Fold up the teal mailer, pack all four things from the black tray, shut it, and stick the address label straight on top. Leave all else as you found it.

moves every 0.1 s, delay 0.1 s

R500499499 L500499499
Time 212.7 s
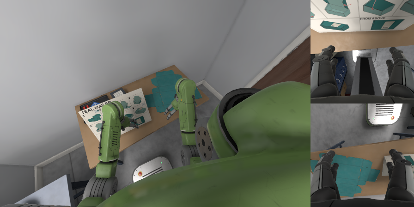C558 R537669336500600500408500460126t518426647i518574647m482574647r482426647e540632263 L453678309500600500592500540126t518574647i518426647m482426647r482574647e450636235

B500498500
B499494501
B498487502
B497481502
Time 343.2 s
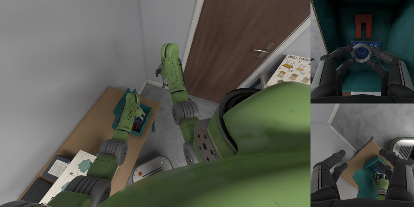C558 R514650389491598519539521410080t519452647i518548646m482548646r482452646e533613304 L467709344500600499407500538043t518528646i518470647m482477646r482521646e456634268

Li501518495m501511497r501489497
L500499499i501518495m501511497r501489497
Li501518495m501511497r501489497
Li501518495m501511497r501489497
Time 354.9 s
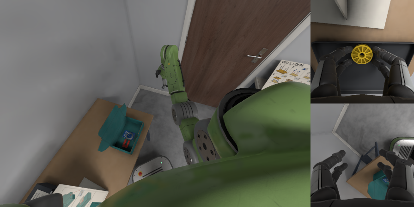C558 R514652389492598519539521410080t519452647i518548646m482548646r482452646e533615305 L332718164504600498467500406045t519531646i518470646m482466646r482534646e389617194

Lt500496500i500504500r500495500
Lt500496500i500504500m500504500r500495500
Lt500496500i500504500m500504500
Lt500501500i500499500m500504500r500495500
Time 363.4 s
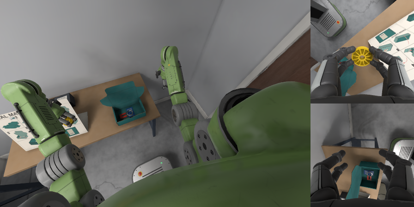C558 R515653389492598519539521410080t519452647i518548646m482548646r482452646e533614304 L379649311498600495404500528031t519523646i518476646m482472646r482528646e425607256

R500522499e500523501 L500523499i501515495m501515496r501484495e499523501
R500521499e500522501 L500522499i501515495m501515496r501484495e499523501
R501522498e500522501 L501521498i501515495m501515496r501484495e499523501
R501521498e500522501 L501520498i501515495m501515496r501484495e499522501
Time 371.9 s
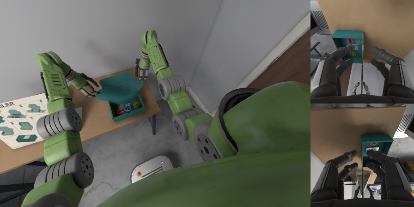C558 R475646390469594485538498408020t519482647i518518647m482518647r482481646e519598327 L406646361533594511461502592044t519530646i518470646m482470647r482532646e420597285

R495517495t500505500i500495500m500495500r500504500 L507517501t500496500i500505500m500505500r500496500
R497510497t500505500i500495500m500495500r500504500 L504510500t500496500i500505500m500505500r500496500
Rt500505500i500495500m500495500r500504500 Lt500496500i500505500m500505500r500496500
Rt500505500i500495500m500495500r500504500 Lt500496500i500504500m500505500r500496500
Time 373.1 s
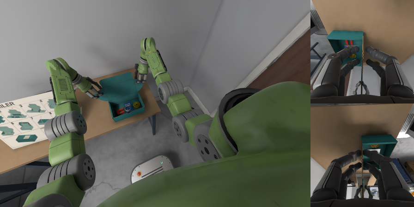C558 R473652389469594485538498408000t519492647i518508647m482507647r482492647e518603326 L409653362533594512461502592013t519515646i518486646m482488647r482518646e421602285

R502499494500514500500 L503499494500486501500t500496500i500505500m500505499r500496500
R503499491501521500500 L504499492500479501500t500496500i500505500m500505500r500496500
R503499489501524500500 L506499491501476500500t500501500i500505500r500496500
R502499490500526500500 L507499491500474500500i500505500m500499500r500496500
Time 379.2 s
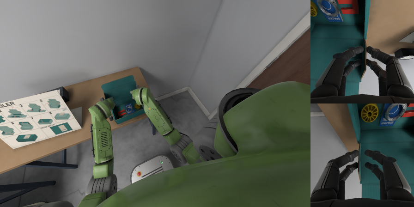C558 R471658368474571565408502462012t518485647i518514646m482514647r482484647e533642272 L424659348474571566408503460005t519517646i518495646m482492645r482513647e449642236

R501499499500500500500r500503499 L501499499500500499500
R500497501496500499500 L501496501497499498500t500498500
R499495504492500498500t500501500r500504499 L500494503492498497500
R499493508489500496500 L500492505488498496500t500497499
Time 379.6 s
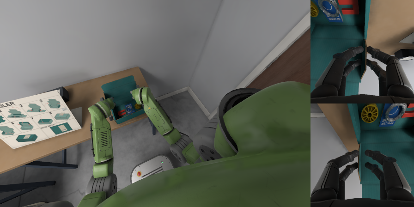C558 R471657369475573564408501462013t518485646i518514646m482514647r482484647e532642274 L424658348475572564409504460006t519517646i518495646m482492645r482513646e448642237

R498492509486500494500r500504498 L500490507486498495500
R498491509485500494500r500504498 L500490507486498494500
R498491507487500495500r500505498 L500490506486498494500
R499492505490500497500 L501491504489499496500t500498499
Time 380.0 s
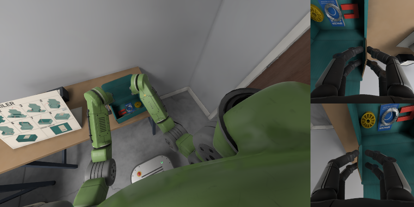C558 R471655372480585548408500462012t518486646i518514646m482514647r482485646e524635286 L424655351478585548410502456005t519516646i518495646m482492645r482513646e447635251

R499494503493500498500 L501493502493499497500r500499500
R500496500496499499500 L501496500496499498500
Rr500505499
hold
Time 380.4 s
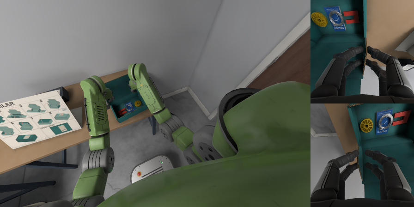C558 R470653373483591538408499462012t518486646i518514646m482514647r482485646e521630292 L424653352482591537411501455005t519516646i518495646m482492645r482513647e445629259

R500499499
Rt500502500i500498500m500497500r500502499 Lt500501501i500501501m500500502
R501499500501498500500t500505500i500495500m500495500r500501500 L500499498501501501500t500502501m500502502
R503499500501496500500m500495500r500499500 L499499497501503502500m500503501
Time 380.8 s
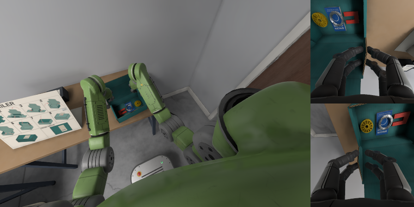C558 R471653373483591538408499461011t518486646i518514646m482514647r482486647e521630293 L424653352482591537411501455005t519516646i518495646m482492646r482513647e445629260

R504499500501495501500t500505500i500495500m500494500 L499499497501503501500t500496499i500505498m500504498r500494498
R504499499502495501500t500505500i500495500m500494500r500501499 L499498497501502501500t500487495i500516491m500515491r500483492
R502500499501497500500t500505500i500495500 Lt500486494i500517490m500516491r500481491
Rt500502499i500497498m500496498r500506498 Lt500486494i500516490m500519489r500481490
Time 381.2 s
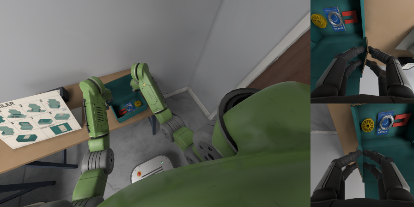C558 R472653374480590538411499455000t518493647i518508647m482507647r482483647e522631292 L423653351482590539409500458000t519515646i518500645m482495646r482510646e445630258

R500499499500502500500t500507495i500487493m500488493r500516494 L501499501500497500500t500485493i500518489m500521488r500479489
R500499498500505500500t500502498i500496497m500497498r500507498 L502499504500493499500t500483492i500521487m500524486r500476487
R500499496500507500500t500502499i500496499m500499500r500506499 L503499506501490499500t500482492i500522486m500524485r500475486
R500499496500508501500m500499500 L504499507501489499500
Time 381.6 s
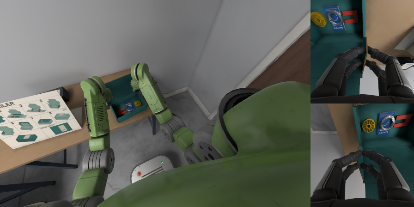C558 R472653374481590539409499458000t518494646i518506645m482502645r482487646e522631292 L423653352480590538411500454000t519514645i518501644m482496645r482509645e445629259

R500499495500509501500 L504498509501491498500
R500499495500509500500t500503499r500505498 L503499508501493499500
R501500495501508501500 L502499506502495500500
R501501494503505502500i500496498 L502500502503497500500t500482491i500523484m500525484r500473485
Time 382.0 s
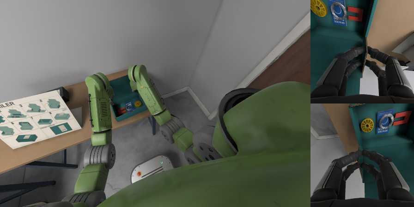C558 R472653372486590541405499470000t518493646i518506646m482503645r482486647e521631291 L424653356476590536419502442000t519514646i518501644m482496645r482509645e446628263

R503504492506502502500 L503502496506499502500
R504505491508501503500 L504503491509500503500t500481490i500525483m500526483r500472483
R504506489509500504500 L505504489510500504500
R504507489509500504500 L505505489509500504500
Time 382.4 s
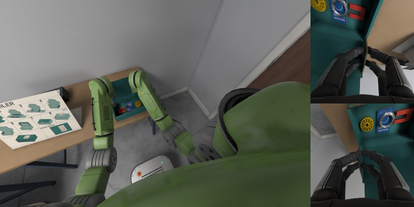C558 R473654370485586548403497475000t518493646i518506646m482503645r482487647e524635284 L425654355473586543420505440000t519514645i518501644m482496645r482509645e448632258

R502505493506500503500 L503503494506500503500
Ri500497498
Rt500502499
L500499500
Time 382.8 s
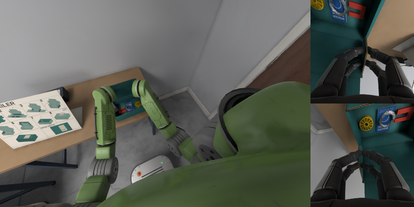C558 R473656368481581556403495474000t518493646i518506646m482503645r482487647e528639279 L426655353470581550420507441000t519514645i518501644m482496645r482509645e449636252

R501499499501500500500 L501499498501500500500
R501500496502503502500 L503499495503499501500
R500501493503505504500 L504500493504499502500
R499503492505505504500 L504503492506499503500
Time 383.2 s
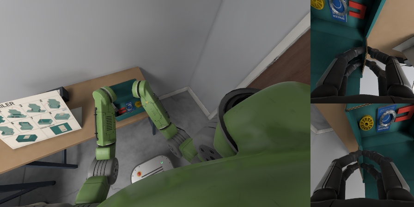C558 R474657367482580557403495476000t518494646i518507646m482503645r482487646e529640277 L427655352469580551420507440000t519514645i518501644m482496645r482509645e449637250

R500506492507505505500 L504505492508500503500
R502509491510503505500 L504508490510501505500
R504511490512501505500 L505509489512501506500
R505513489514500506500i500496499 L505511488514502507500
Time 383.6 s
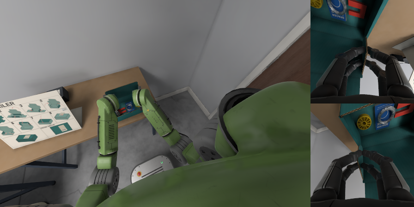C558 R474659365480572566402490482000t518494646i518507646m482503645r482487646e534643270 L428658350465573559420510441000t519514645i518501644m482496645r482509645e450641241

R505515489515500507500 L504512488514502508500
R504515491515499506500 L504513489514502509500
R504515492514498505500 L503513490514503509500
R504515493514497504500 L503513491512504508500
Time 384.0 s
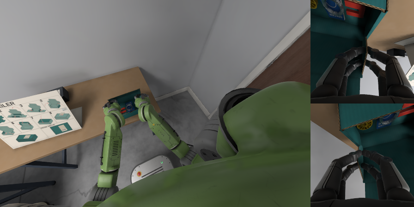C558 R475665362475555580403486479000t518493646i518506646m482503645r482487646e545646259 L429662346460555573417511446000t519514645i518501644m482496645r482509645e450646225

R504514495513497503500 L502512492511504508500
R504512496511497502500 L501511494510502507500
R503509497509498501500 L501509495508502506500
R501504498505499501500
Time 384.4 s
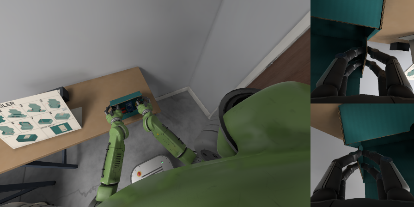C558 R477671360469538587405486473000t518493646i518506646m482503645r482487646e553647253 L430667343458538583413510452000t519514645i518501644m482496645r482509645e449648214

L501501499
hold
hold
R501499500t500503499
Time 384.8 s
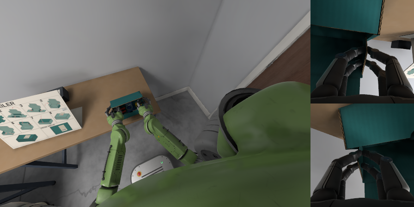C558 R477672359468534588405486471000t518493646i518506646m482503645r482487646e554647252 L430668342459534584412510453000t519514645i518501644m482496645r482509645e449648213

R502499500t500498500i500502499m500504500r500501499
R503499500t500489501i500511501m500514502r500494500
R502499499t500484500i500517500m500521501r500489500
R504498491t500483500i500516501m500518501
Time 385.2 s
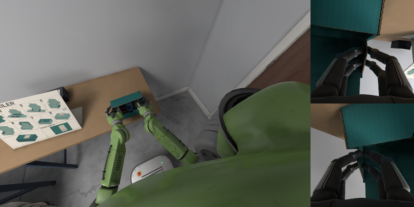C558 R478672359468534589405486471000t518492646i518508646m482505645r482486646e554647251 L430668342459534584412510453000t519514645i518501644m482496645r482509645e449648213

R507496482t500491500
R509493475r500497500 L500501498502500501500
R509491472501499498500 L500503498503501503500
R509490472504494489500 L500504498503502504500
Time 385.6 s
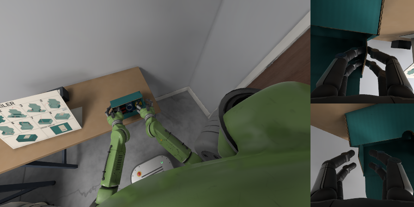C558 R480670353468534588405486471033t518475647i518524647m482524647r482476647e560646248 L430668342458533585412509453000t519514645i518501644m482496645r482509645e449648212

R510490473508489479500 L500504497504501503500
R510490474511484470500 L499504497504501503500
R507488476513481464500 L499504498503502503500
R499480480513481461500
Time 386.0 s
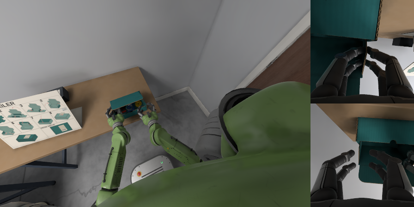C558 R484666341465535587411517457034t518475647i518525647m482525647r482475647e571640244 L430670342459527587411507455000t519513645i518500644m482496645r482509645e448648211

R490470484513481460500
R483463487514481460500 L499501499500500501500
R479462488514481461500e487495522
R475471492512483465500e478497521 Le500496500
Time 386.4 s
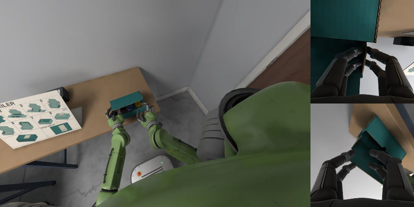C558 R481654333462540583453569445034t518475647i518525647m482525647r482475647e574637249 L430670341459525588410507456000t519513645i518500644m482496645r482509645e448648210

R472482497511485469500
R471493501509487473500
R471500504508489478500
R477506510505492486500
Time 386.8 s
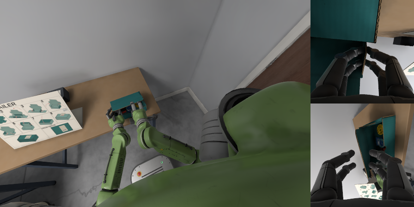C558 R470647331464545582504588453034t518475647i518525647m482525647r482475647e563638257 L430672341459525588410507456000t519513645i518500644m482496645r482509645e448649210

R485509517 Lt500483492i500526482m500526484r500471483
R490512521
R491512519500500500500
R495507512
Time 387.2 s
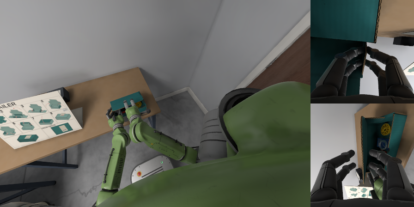C558 R462651338464546581518589458034t518475647i518525647m482525647r482475647e553640259 L430672341459526588410507456000t519513645i518500644m482496645r482509645e448649210

hold
hold
hold
R500500499499499500500t500505500i500495500m500495500r500505500 Lt500491497i500514492m500514493r500484493
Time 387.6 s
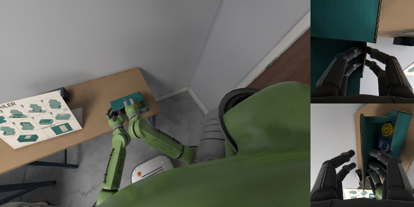C558 R461653342464546581518589458034t518475647i518525647m482525647r482475647e551641259 L430672341459525588410507456000t519513645i518500644m482496645r482509645e448649210

R500501498498499499500 Lt500499500i500501500m500501500r500499500
Rt500505500i500495500m500495500r500505500 Lt500501500i500499500m500499500r500501500
Rt500505500i500495500m500495500r500505500 Lt500501500i500499500m500499500r500501500
Rt500505500i500495500m500495500r500505500 L499500500t500502499i500499499m500499499r500501499
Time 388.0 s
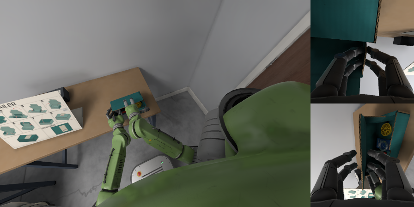C558 R461653341464548580520588456025t518480647i518520647m482520647r482479647e551641259 L430672341459525588410506456000t519514646i518498645m482495646r482511646e448649210

Rt500505500i500495500m500495500r500505500 L499500498t500503499i500498499m500498499r500502499
Rt500505500i500495500m500495500r500505500 L503498490t500510500i500485500m500485500r500510500
Rt500503500i500495500m500495500r500505500 L508496481t500515501i500471501m500475500r500516501
Rt500499500i500495500m500495500r500505500 L512494474t500519502i500471502m500475501r500519501
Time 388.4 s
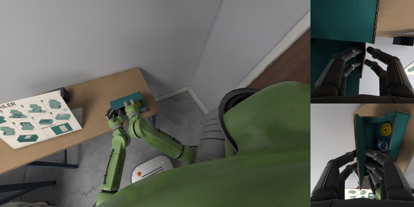C558 R461653341464548580520588456015t518485647i518516647m482516647r482484647e551641259 L430672340459525588410506456006t519517645i518496644m482492645r482512645e448648208

Ri500495500m500495500r500505500 L514492471498500502500t500519501i500476501m500479501r500520501
Ri500495500m500495500r500500499 L510492472487499508500t500519501i500481501m500482501r500519501
Ri500494500m500494500r500500499 L505494474475501515500t500517500i500483500m500483500r500519500
Rt500502499i500498499m500498499r500504498 L495497480467507521500t500510500i500488500m500488500
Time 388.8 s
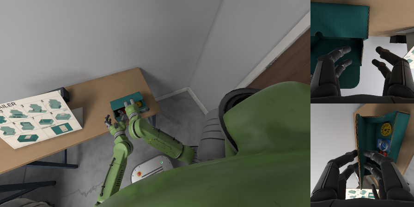C558 R461653341464548580519588456009t518485647i518509647m482509647r482487647e551641259 L435669328457530585410498456065t519543647i518462646m482462647r482537647e444646200

Rt500510496i500488494m500488494r500516494 L485500486464514525500t500503500
Rt500518492i500478487m500478487r500527487 L479500491464518526500t500498500
Rt500521489i500473482m500473482r500532481 L477498497465520526500r500501500
Rt500518491r500531482 L476490513469524525500
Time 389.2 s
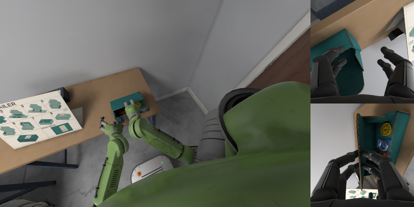C558 R461653341464548580519588456000t518489645i518504645m482504645r482490646e551641259 L431670321456552573413455479086t519552647i518451646m482451647r482549647e446643200

L474482529472528523500
R501504498502500501500 L473477538472530522500
R503509496505500502500 L472475542472531522500
R504515493508500503500i500475484 L472474543473532522500
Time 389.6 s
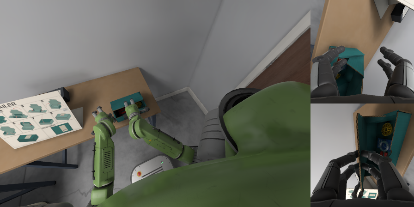C558 R461653341464547581519588457000t518490645i518503644m482503644r482491646e552641259 L418664331460569561443429543084t519550647i518450646m482450647r482550647e450642219

R504518491510500504500 L474475543473532521500
R504519491510500505500 L484483543474534519500
R503518493509500505500 L497493542476537516500
R502515494508500503500 L511505542478540511500
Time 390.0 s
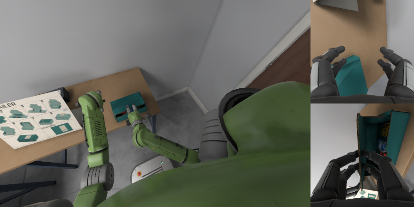C558 R463660337462534586513594469000t518490645i518503644m482503644r482491646e559643257 L408655350464579549496446584084t519550647i518450646m482450647r482550647e445633249

R502511496506499502500 L522514542479541507500
R501504498 L527518542479542506500
R500496501 L529519542480542506500
R498487504499500499500 L529522535485536506500
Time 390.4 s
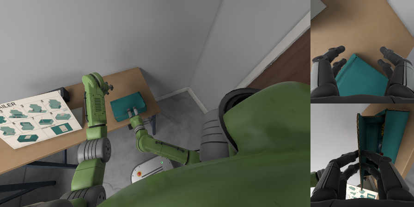C558 R463664336460525588510597477000t518490645i518503644m482503644r482491646e562644257 L416660368480591538554478581084t519550647i518450646m482450647r482550647e442621271

R497481507497500499500 L530525526490529505500
R496479508498500499500 L530528518494523505500
R496480508501500500500 L528530514498519505500
R497485508512501505500 L519532508500512503500
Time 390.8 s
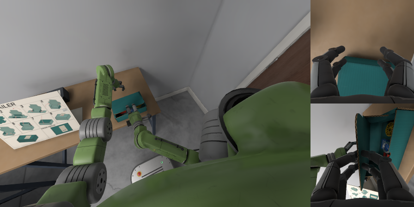C558 R462657339460528587511596474000t518490645i518503644m482503644r482491646e559643256 L429669380487595527586497551084t519550647i518450646m482450647r482550647e444612286

R497491507523501511500m500475484r500531481 L508530503
R496497504526500512500 L504522497
R496500502524499511500 L503512493
R497502502523499510500 L503505493500500500500
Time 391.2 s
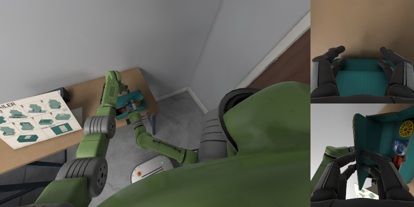C558 R461652342460505591501600495000t518489646i518503644m482503644r482490646e557646257 L433680383488595528591500542084t519550647i518450646m482450647r482550647e446614288

R498503502522500510500t500520489i500476485m500476485
R497505501518500509500
R497507502514500507500 L500500499
R498508503510500504500
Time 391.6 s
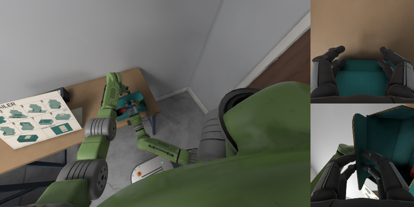C558 R460653344461471587488596527000t518489646i518503644m482503644r482490647e551650259 L434682382488595528591500541084t519550647i518450646m482450647r482550647e447615287

R498509503507500502500
R498510504504500502500r500533479
R497509505
R497510507499500499500
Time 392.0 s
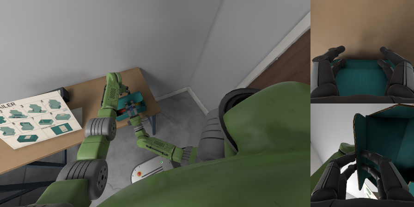C558 R459657345463458583483591538000t518489646i518503644m482503644r482490646e544651261 L434682382488595528591500542084t519550647i518450646m482450647r482550647e447615287

R496511508498500498500
R495510509498500499500
R496509508497500498500
R497505505
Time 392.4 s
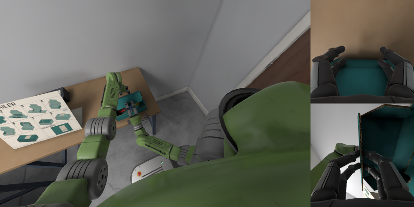C558 R457661348463458583482591538000t518491645i518504645m482504645r482491645e541652264 L434682382487595528591500542084t519550647i518450646m482450647r482550647e446615288

R499503502t500517491i500474483m500474483r500531481
hold
R499502501499501499500
hold
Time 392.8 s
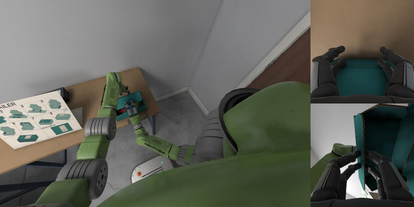C558 R457662349462459583482591537000t518491644i518504645m482504645r482491645e540652264 L434682382487595528591500542084t519550647i518450646m482450647r482550647e446615288

hold
R500503500495500497500t500513494i500478487m500478487r500526486
R501503499491500495500t500505498i500491496m500491496r500510496
R501502497490500494500t500499500i500501500m500501500r500501500
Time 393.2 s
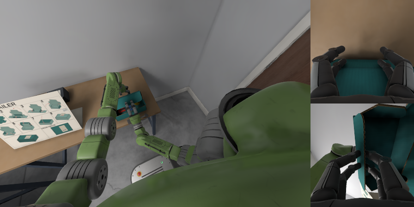C558 R457662349462463585484593533000t518491644i518505646m482505646r482491645e541651263 L434682382488595528591500542084t519550647i518450646m482450647r482550647e446615288

R501502497489501494500t500499500r500499500
R501502497488501494500t500499500i500501499m500501499r500499500
R501501497486500494500t500499499i500501499m500501499r500499499 Lr500501499
R501501498481500491500t500496500i500506500m500506500r500497500
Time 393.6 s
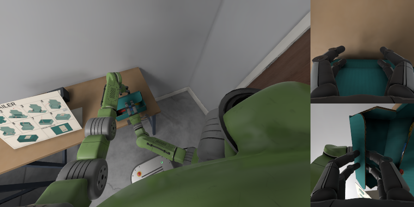C558 R458663348460480589492598518004t518487645i518507646m482507646r482486646e547650260 L434682382488595528591500542084t519550647i518450646m482450647r482550647e446615287

R501501499476500489500t500488500i500518500m500518500r500490500 L500500498
R500500499473500487500t500483501i500522500m500519501r500487500 L500494498
R499499500471500486500i500514501m500513501r500489500 L499488497
R498498501469499486500t500496501i500505501r500494500 L500486496499500500500
